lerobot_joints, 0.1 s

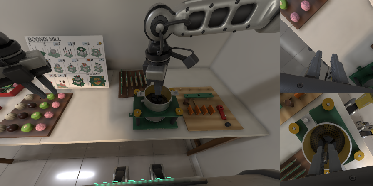R joints 111 27 -101 112 -71 91 13, 354 -88 1035, -5 -14 -99, -93 36 -1, 11. L joints 126 72 -111 124 -74 95 -94, 341 290 1061, 1 0 -100, 57 -82 0, 20. Torso joints 424. Base. Camera 118 -4 1294, 66 -4 -75, -6 -100 0
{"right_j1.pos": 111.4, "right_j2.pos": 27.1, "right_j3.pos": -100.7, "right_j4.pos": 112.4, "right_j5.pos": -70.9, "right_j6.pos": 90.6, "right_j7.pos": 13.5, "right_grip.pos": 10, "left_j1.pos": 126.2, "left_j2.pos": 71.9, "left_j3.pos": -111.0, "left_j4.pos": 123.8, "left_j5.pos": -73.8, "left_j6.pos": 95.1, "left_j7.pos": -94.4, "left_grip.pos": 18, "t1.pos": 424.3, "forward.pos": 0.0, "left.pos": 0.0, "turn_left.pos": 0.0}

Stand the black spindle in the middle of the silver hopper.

{"right_j1.pos": 110.6, "right_j2.pos": 27.1, "right_j3.pos": -101.3, "right_j4.pos": 112.7, "right_j5.pos": -72.0, "right_j6.pos": 89.8, "right_j7.pos": 13.8, "right_grip.pos": 0, "left_j1.pos": 126.2, "left_j2.pos": 71.9, "left_j3.pos": -111.0, "left_j4.pos": 123.8, "left_j5.pos": -73.8, "left_j6.pos": 95.1, "left_j7.pos": -94.4, "left_grip.pos": 18, "t1.pos": 424.3, "forward.pos": -0.1, "left.pos": 0.0, "turn_left.pos": 0.0}
